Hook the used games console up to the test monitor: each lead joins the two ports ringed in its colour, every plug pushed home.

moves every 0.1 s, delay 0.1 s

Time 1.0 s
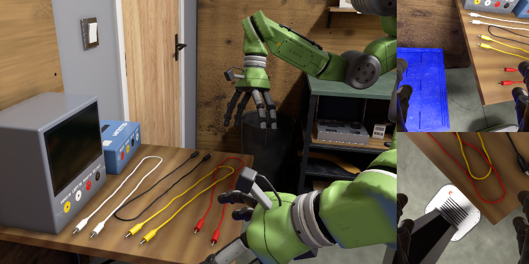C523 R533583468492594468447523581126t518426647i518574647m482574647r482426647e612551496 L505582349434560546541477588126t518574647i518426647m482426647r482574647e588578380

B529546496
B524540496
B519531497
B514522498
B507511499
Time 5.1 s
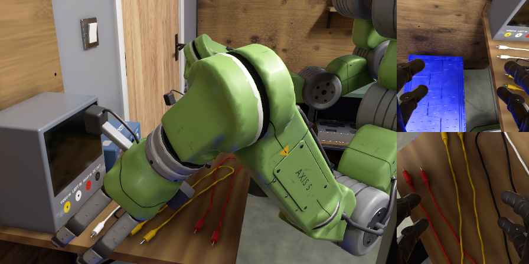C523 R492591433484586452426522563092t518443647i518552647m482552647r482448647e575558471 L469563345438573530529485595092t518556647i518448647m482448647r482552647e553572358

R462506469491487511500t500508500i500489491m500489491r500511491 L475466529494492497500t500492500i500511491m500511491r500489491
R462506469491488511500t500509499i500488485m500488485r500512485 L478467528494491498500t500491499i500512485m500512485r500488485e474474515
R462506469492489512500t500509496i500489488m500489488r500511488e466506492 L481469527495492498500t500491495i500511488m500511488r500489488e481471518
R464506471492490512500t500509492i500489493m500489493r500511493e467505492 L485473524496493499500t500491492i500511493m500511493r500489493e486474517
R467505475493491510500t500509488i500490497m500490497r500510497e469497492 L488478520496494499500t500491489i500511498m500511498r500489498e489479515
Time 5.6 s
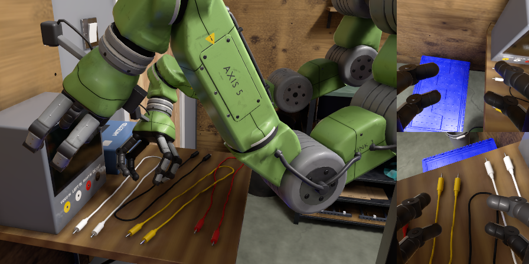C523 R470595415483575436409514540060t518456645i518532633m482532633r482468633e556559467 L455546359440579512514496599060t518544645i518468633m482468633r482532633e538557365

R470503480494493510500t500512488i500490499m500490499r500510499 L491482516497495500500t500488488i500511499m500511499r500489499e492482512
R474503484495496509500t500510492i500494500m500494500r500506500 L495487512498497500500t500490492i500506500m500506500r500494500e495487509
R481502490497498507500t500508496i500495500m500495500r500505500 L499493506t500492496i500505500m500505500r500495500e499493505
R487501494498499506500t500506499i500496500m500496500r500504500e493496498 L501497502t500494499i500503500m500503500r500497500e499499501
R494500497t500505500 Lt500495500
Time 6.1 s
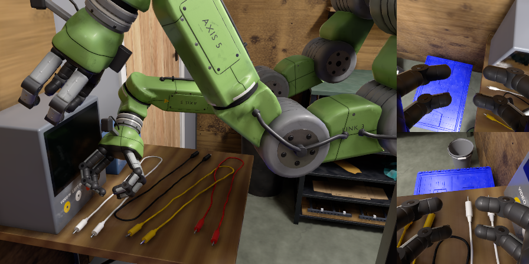C523 R454597404481565427404503528032t518472631i518521631m482521631r482479631e542555464 L450538366440580504506500600032t518528631i518480631m482480631r482520631e535548371

R499499500500500501500t500507500 Lt500493500
R501499501t500506500 Lt500494500
Rt500503500 Lt500499499i500502499m500502499r500498499
Rt500501499i500496498m500496498r500504498 Lt500498498i500506497m500506497r500494497
Rt500502500i500500499m500499500r500499500 Lt500499500i500501500m500501500r500499500
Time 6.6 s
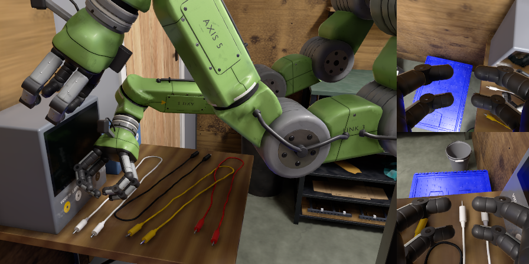C523 R452597403479564426404500527021t518481631i518518631m482518631r482482631e541555463 L450538366440580504506500600021t518519631i518482631m482482631r482518631e534549371

R502499501i500501500m500501500r500499500 L502498501t500496499i500503499m500503499r500497499
Ri500502501m500502501 L503498502t500499501i500497502m500497502r500503502
R502498501
Li500497501m500497501r500503501
hold
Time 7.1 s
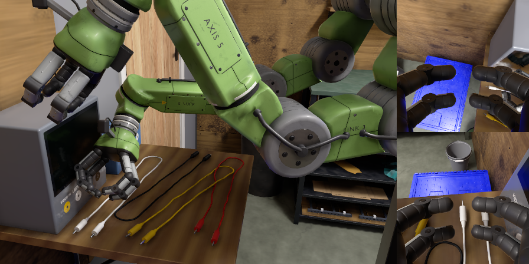C523 R452597403479564426404500527019t518483631i518517630m482517630r482482630e541555463 L450538367440580504506500600018t518517630i518484630m482484630r482516630e535549371

hold
R501502501 L501501500
R501508501e499508500 L502507500e499509500
R502515501e499517500 L502515501e499517501
R502518501e499520500 L501518501e498520501
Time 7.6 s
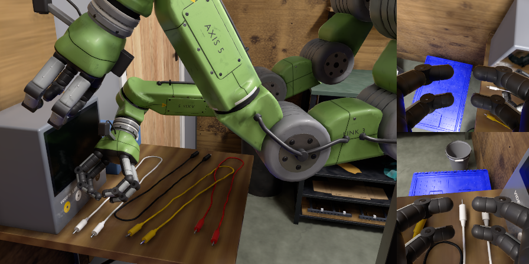C523 R452600403479564426404500527019t518483631i518518630m482517631r482482630e541556463 L451540366440580504506500600019t518518631i518482631m482482631r482518631e535550371

R501515501e499516500 L501515501e498516501
R501508501e499508500 L501508501
L502501501
hold
hold
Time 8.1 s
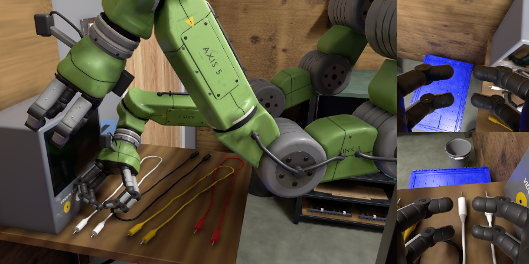C523 R452605403479564426404500527019t518483631i518518630m482517631r482482630e541563463 L450546367440580504506500600019t518518631i518482631m482482631r482518631e534557371

hold
hold
R501501500
R501503500500499501500
R501504499
R500504499500499500500
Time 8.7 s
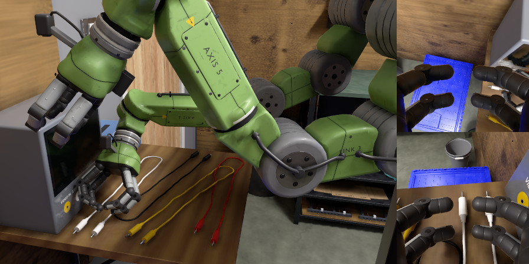C523 R452606403479564426404500527019t518483631i518518630m482517631r482482630e541563463 L450546367440580504506500600019t518518631i518482631m482482631r482518631e535557371

R500504499
R500504499
R501504499
R501503498
R501503499
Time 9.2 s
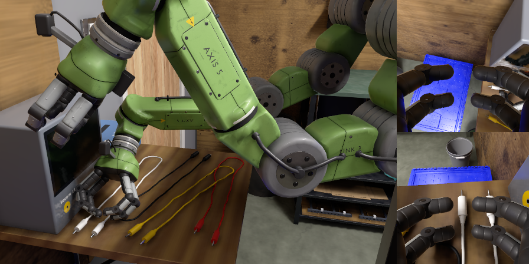C523 R451609402480564426403500526019t518483631i518518630m482517631r482482630e540563463 L450546367440580504506500600019t518518631i518482631m482482631r482518631e535557371

R501503500
R501503501
R501503501
R502503501
R502504501
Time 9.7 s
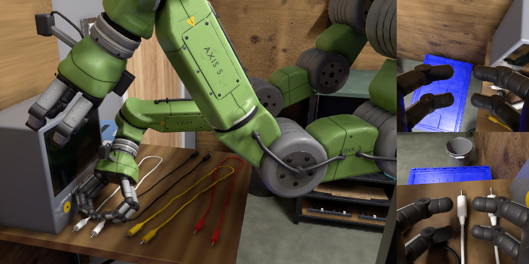C523 R451611401480564426403500526019t518483631i518518630m482517630r482482630e540563462 L450546367440580504506500600019t518518631i518482631m482482631r482518631e535557371

R502506501500499500500r500500501
R501499501m500501501
hold
hold
hold
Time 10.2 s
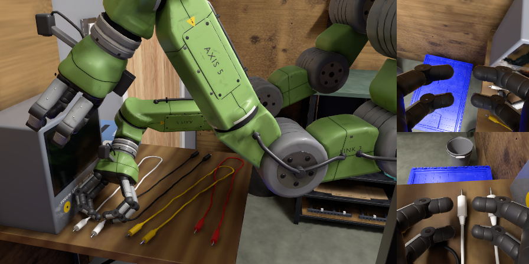C523 R451611401480564426403500525019t518483631i518518630m482517630r482482630e539562462 L450546367440580504506500600019t518518631i518482631m482482631r482518631e534557371

hold
hold
R502500497
R502500493499501500500
R501500491
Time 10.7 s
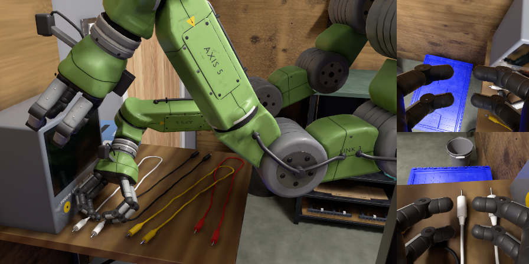C523 R451611401480564426403500525019t518483631i518518630m482518631r482483631e539562462 L450546367440580504506500600019t518518631i518482631m482482631r482518631e535557371

R500500492
R500500495500500500500
Rm500501501
hold
hold
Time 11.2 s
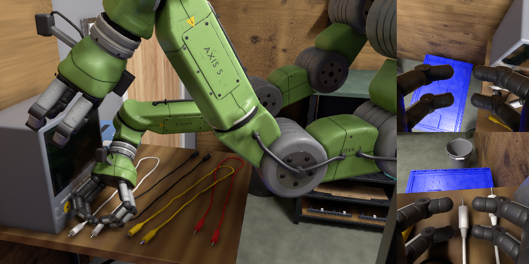C523 R451611398480564426403500526019t518483631i518518630m482517631r482483630e539562461 L450546367440580504506500600019t518518631i518482631m482482631r482518631e535557371

Rt500505500i500495500m500495500r500505500
hold
Ri500495500m500495500r500505500
Rt500503500i500495500m500495500r500505500
Rt500503500i500495500m500495500r500505500
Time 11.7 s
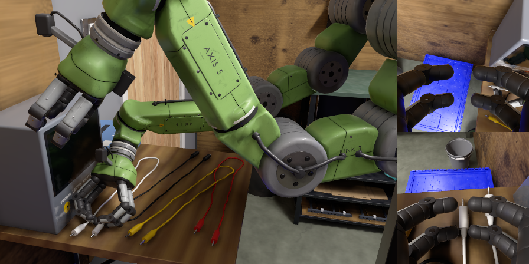C523 R451611398480564426403500526009t518488631i518513630m482513631r482487631e539562461 L450546367440580504506500600019t518518631i518482631m482482631r482518631e535557371

Rt500503500i500495500m500495500r500505500
Rt500504500i500495500m500499500r500501500
Rt500504500i500495500m500500499r500500499
Rt500504500i500495500
Rt500504500i500495500
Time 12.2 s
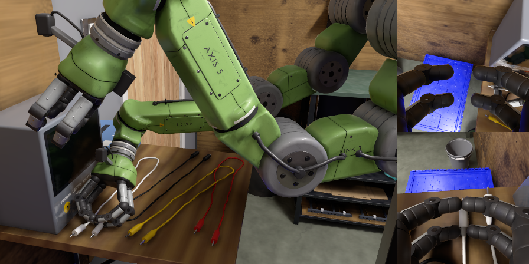C523 R451611398480564426403500526000t518493631i518506631m482512631r482489631e539562461 L450546367440580504506500600019t518518631i518482631m482482631r482518631e535557371

Rt500505499i500494499
Rt500506499
Rt500506498
Rt500504497i500493496m500496499r500504499
Rt500508493i500485490m500489494r500511494
Rt500514488i500478483m500481488r500519488
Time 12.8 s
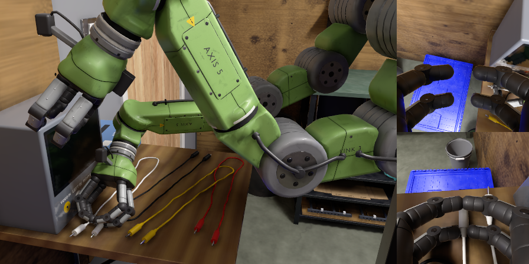C523 R451611398480564426403500526000t518495633i518506633m482512631r482489630e539562461 L450546367440580504506500600019t518518631i518482631m482482631r482518631e535557371

Rt500517486i500474479m500477484r500523484
hold
Rt500516487
R502496501500501500500
R502488502500503500500
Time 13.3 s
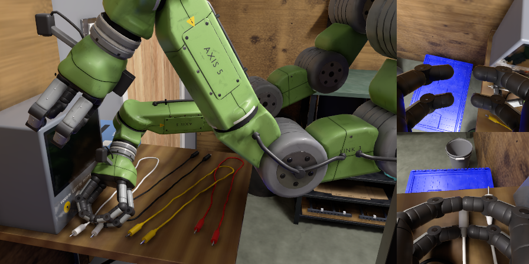C523 R451611398480564426403500526000t518495632i518505632m482512631r482489631e539562461 L450546367440580504506500600019t518518631i518482631m482482631r482518631e535557371

R503479509500507500500
R507473520500512500500
R512473534499518500500
R517477548499522501500
R519484557499524501500
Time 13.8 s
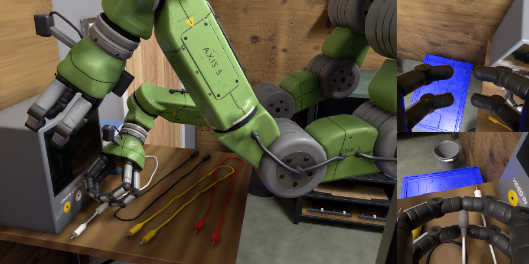C523 R453601406467564431410500544000t518495632i518505632m482512631r482490631e550568464 L450546366440580504506500600019t518518631i518482631m482482631r482518631e535557371

R518490560499525500500
R517494562499525500500
R516496562500524500500
R515498561500524501500
R515500562500524501500
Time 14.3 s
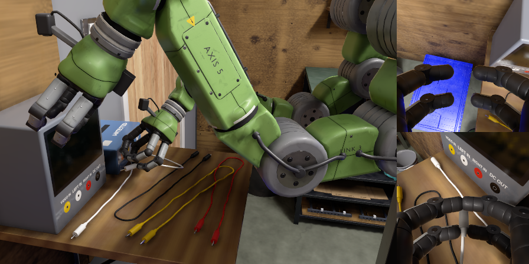C523 R463595443437563455443500582000t518495632i518505632m482512631r482489631e579577473 L450546367440580504506500600019t518518631i518482631m482482631r482518631e534557371

R514502562500524501500m500477484r500523483e529507504
R512503563500524500500e524506503
R510505563500525500500e519504501
R508507563501525501500e515503501
R505509556501524501500e508504500
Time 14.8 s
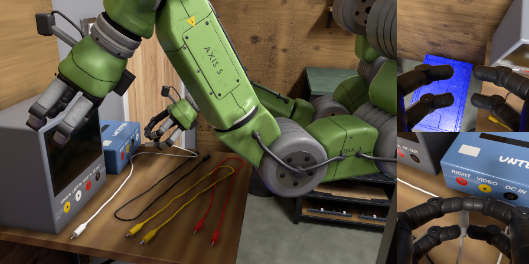C523 R469596474424562483479501598000t518495632i518505632m482512631r482489631e590579475 L450546367440580504506500600019t518518631i518482631m482482631r482518631e534557371

R500509544501521501500
R497509530501516500500
R494509517501511500500
R495506508501507500500
R498502503
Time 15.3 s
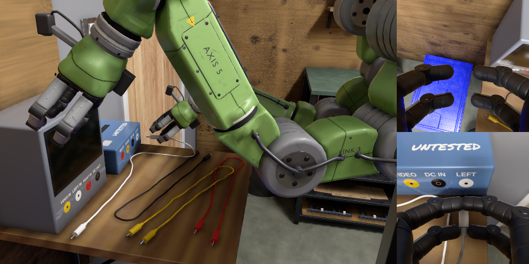C523 R468601495422562510513500599000t518495632i518505632m482512631r482489631e591580475 L450546367440580504506500600019t518518631i518482631m482482631r482518631e534557371

hold
hold
R498499500
R493498500500499500500
R489498501
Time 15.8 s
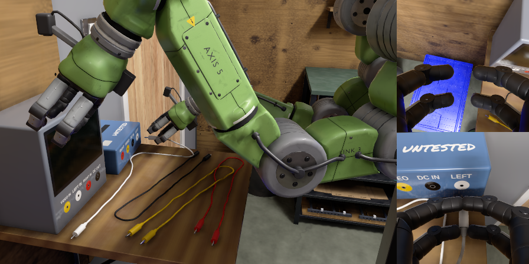C523 R467602496422562512515500599000t518495632i518505632m482512631r482489631e590580475 L451546367440580504506500600019t518518631i518482631m482482631r482518631e534557371

R487500502
R490499502
R495499501
R498499501
R498499501
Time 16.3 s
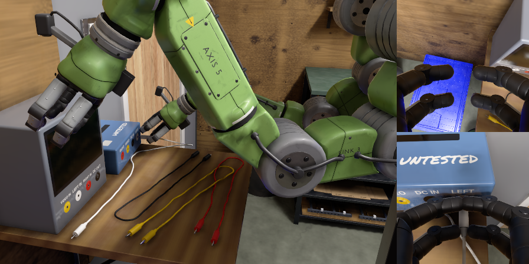C523 R461602497423562511514500599000t518495632i518505632m482512631r482489631e584579476 L450546367440580504506500600019t518518631i518482631m482482631r482518631e534557371

hold
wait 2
R499499500
R497499501
R495499501
R495499501
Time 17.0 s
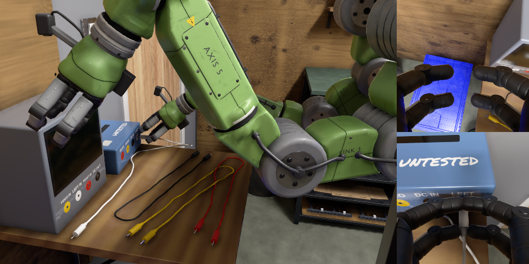C523 R460602497423562511514500599000t518495632i518505632m482512631r482489631e583579476 L451546367440580504506500600019t518518631i518482631m482482631r482518631e534557371

R494499501
R493499501
R493498501
R492498501
R493498501
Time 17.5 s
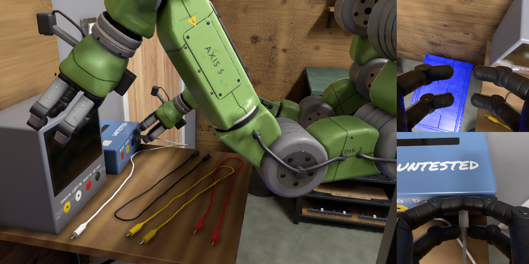C523 R458602497423562512514500599000t518495632i518505632m482512630r482489631e581579477 L451546367440580504506500600019t518518631i518482631m482482631r482518631e534557371

R500499500
hold
hold
hold
hold
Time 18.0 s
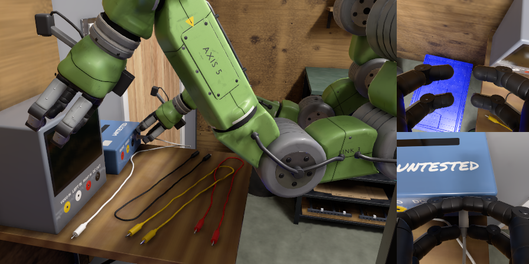C523 R458602497423562512514500599000t518495632i518505632m482512631r482489631e581579477 L450546367440580504506500600019t518518631i518482631m482482631r482518631e534557371

hold
R500498500t500515490i500476483m500478487r500522487
R501498500t500496508i500495505m500495507r500504507
R501498500t500461519i500540519m500536520r500463520
R501497500500499501500t500439515i500568513m500559515r500439515
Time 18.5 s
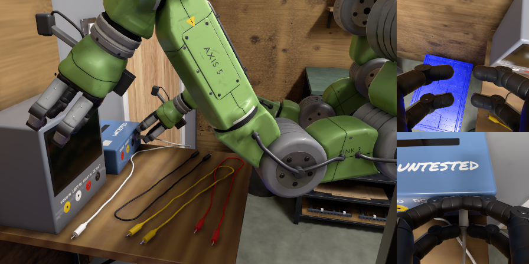C523 R459601497423562512514500599000t518493636i518505636m482511635r482490635e581579477 L451546367440580504506500600019t518518631i518482631m482482631r482518631e534557371

R501492499499496500500t500431506i500573506m500557506r500442506
R499483500499494499500t501446493i500567492m500535496r500465496
R509482499500489495500t500480494i500536489m500513496r500487496
R522481493500484492500t500499500i500505498m500505499
R525483477500479491500t500506503i500492504m500501500
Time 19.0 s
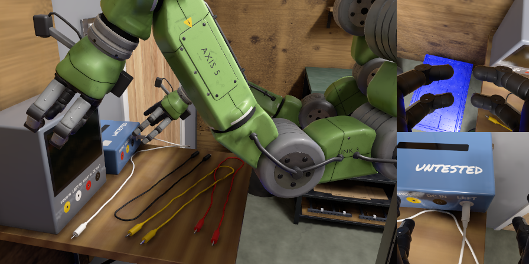C523 R463595496424565501501500600126t518419644i518584642m482573647r482427647e583577477 L449546367440580504506500600019t518518631i518482631m482482631r482518631e534557371

R523487459500476490500t500505502i500491504
R514494445501476491500t500503501
R505499439501478492500i500497501
R499501435500479493500
R497501435499479495500
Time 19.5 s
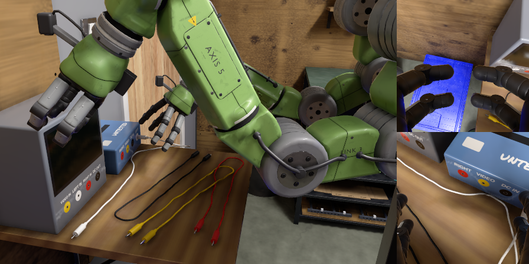C523 R471591469440576475461501592126t518426647i518574646m482574647r482426646e580572476 L451546367440580504506500600019t518518631i518482631m482482631r482518631e534557371

R497500435499480497500
R496499436499480498500
R494500436498480500500
R491500436496480501500e472497487 Le500500500
R488500437494480502500
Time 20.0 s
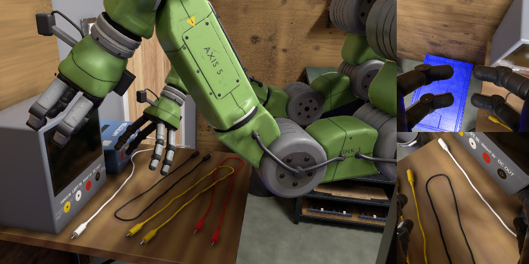C523 R467592434457578454430504572126t518426647i518574647m482574647r482426646e568568471 L451546367440580504506500600019t518518631i518482631m482482631r482518631e534557371

R486501438493480502500
R485505439492478503500
R485510442492477503500
R488513456492480503500
R491515471493483503500
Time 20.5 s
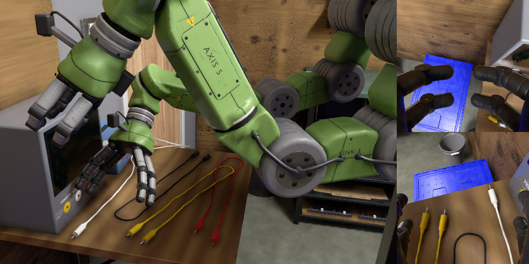C523 R459595400478569431408507538126t518426647i518574647m482574647r482426646e549563462 L450546367440580504506500600019t518518631i518482631m482482631r482518631e534557371

R495514484495488502500
R497510493496493501500
R500506498498497501500
hold
hold
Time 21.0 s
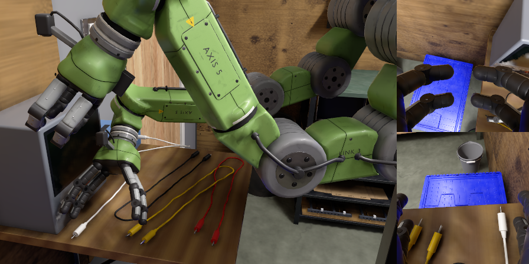C523 R456600394488564424403507522126t518426647i518574647m482574647r482426646e539559460 L450546367440580504506500600019t518518631i518482631m482482631r482518631e534557371

hold
R501505501e496493500
R500510502500499499500e495493500
R500512502
R502512502
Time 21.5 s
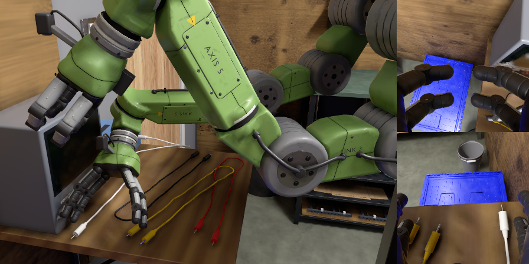C523 R456603394489564424403508521126t518426647i518574647m482574647r482426646e538557460 L450546367440580504506500600019t518518631i518482631m482482631r482518631e535557371

R507505500
R513502499
R517499498
R519499497
R519499497
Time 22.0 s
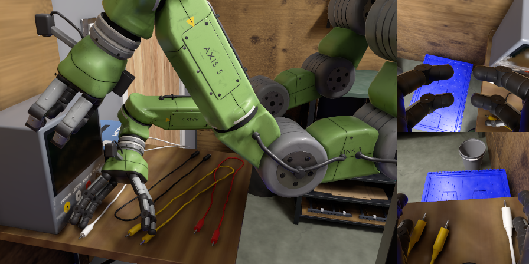C523 R461606393488564424403508521126t518426647i518574647m482574647r482426646e543561460 L450546367440580504506500600019t518518631i518482631m482482631r482518631e535557371

R516499498
R509499500499500499500
hold
hold
hold
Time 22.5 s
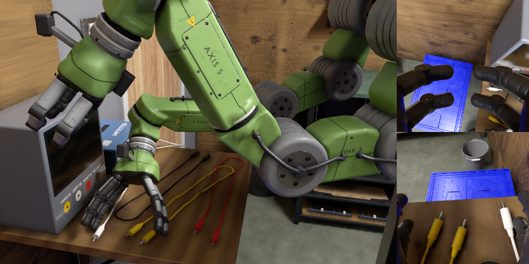C523 R466606392489564424403509522126t518426647i518574647m482574647r482426646e548564460 L450546367440580504506500600019t518518631i518482631m482482631r482518631e535557371

R502499500
R502498500t500504500i500496500m500496500r500505500
R501494501t500509500i500490500m500490500r500510500
R499490502500500501500t500512500i500488500m500489500r500512500
R496488503t500510500i500489500m500489500r500512500
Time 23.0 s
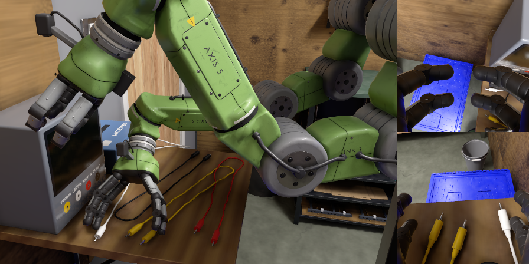C523 R466604392489564424403509521118t518433647i518567647m482567647r482433647e548564460 L450546367440580504506500600019t518518631i518482631m482482631r482518631e535557371

R493489503500499501500t500507500i500489500m500489500r500512500
R490492504501499502500t500505500i500489500m500489500r500512500
R488495506501499503500t500505500i500489500m500489500r500512500
R488497506500499503500t500506499i500489499m500489499r500512497
R488499506500499502500t500507500i500489495m500489496r500512493
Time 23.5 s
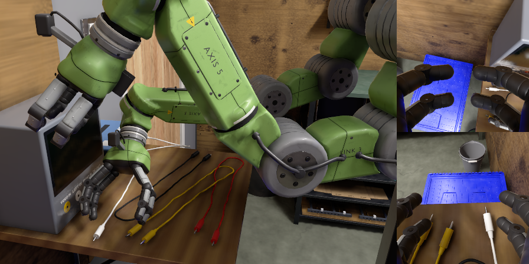C523 R460600394488564424402505520089t518445647i518550647m482550647r482452647e544561460 L450546367440580504506500600019t518518631i518482631m482482631r482518631e535557371

R487501506501499502500t500508500i500488490m500489491r500513487
R488503506501499503500t500509499i500487485m500487485r500512487
R489505505501499503500t500509495i500489489m500489488r500510491
R492506504t500509491i500490493m500490492r500510496
R495506503500500501500t500510488i500490498m500490497r500509499
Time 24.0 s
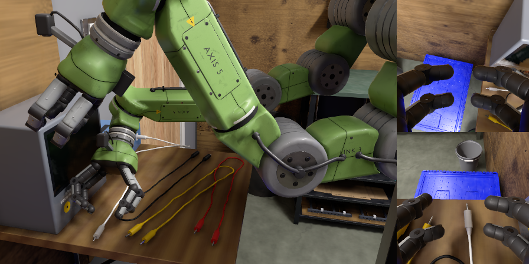C523 R453602397487564425402501517056t518458644i518530632m482531632r482471631e538557461 L450546367440580504506500600019t518518631i518482631m482482631r482518631e535557371

R498506502t500512488i500489499m500490499r500505499
R500503502500500501500t500510493i500495500m500495500r500505500
R501500501t500508497i500495500m500495500r500505500
Rt500507499m500496500
Rt500506500
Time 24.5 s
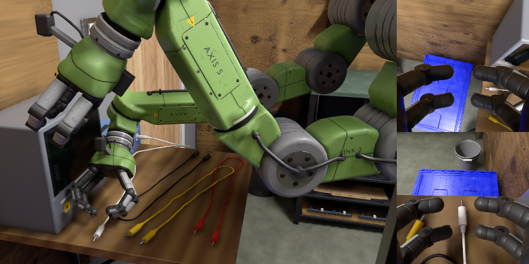C523 R452605398487564425402500517029t518474631i518519631m482520630r482480631e536557461 L450546367440580504506500600019t518518631i518482631m482482631r482518631e535557371

Rt500505500
Rt500504500
R502500501t500500499i500498499m500499499r500502499
R501506501500498500500t500502498i500495498m500495498r500505498
R501510501500497500500t500502500i500500501m500500501r500501500
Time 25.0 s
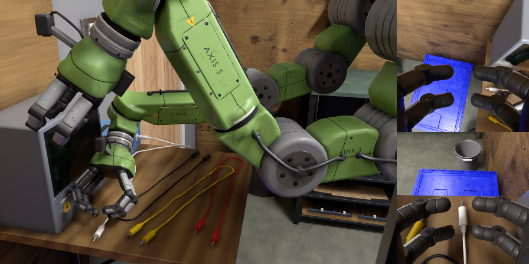C523 R452605397487564425401500517021t518480630i518517630m482517630r482483630e536557461 L450546367440580504506500600019t518518631i518482631m482482631r482518631e535557371

R501510499t500503500i500498500m500498500r500502500
R501509497t500501501i500502501m500502501r500497501
R500506495i500502500
R501503495
R501501497
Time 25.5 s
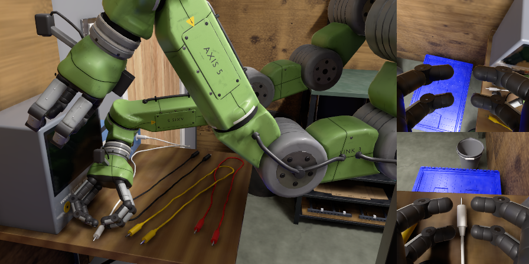C523 R451611396489564424401500515019t518482630i518517631m482517630r482483630e533556460 L450546367440580504506500600019t518518631i518482631m482482631r482518631e535557371

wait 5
R502500502
Rm500501501r500500501
R502500501
hold
hold
Rt500504500i500497500m500497500r500503500
